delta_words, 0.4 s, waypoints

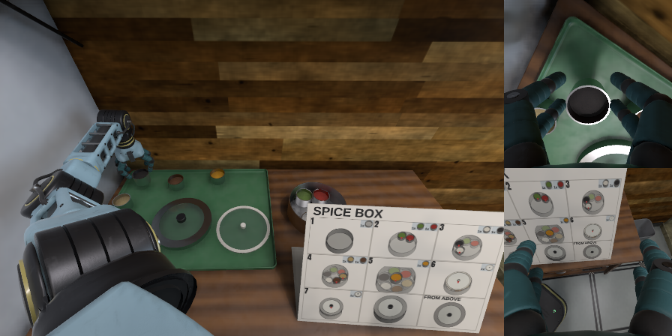R 417 340 51, 12 67 73, 99 -4 -13, 112, tips 19 -66 131, 19 66 131, -19 66 131, -19 -66 131. L -417 545 596, -9 98 15, 85 0 53, 48, tips 19 32 131, 19 -32 131, -19 -35 131, -19 35 131. Base. Head 45 42. Camera 636, 0 67 74, 100 0 0

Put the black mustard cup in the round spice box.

R right 0 tipaway 0r500500500 L right 70 up 51 near 57 ccw 14 open 1t500500499i500499500m500505500r500494500 B500500500
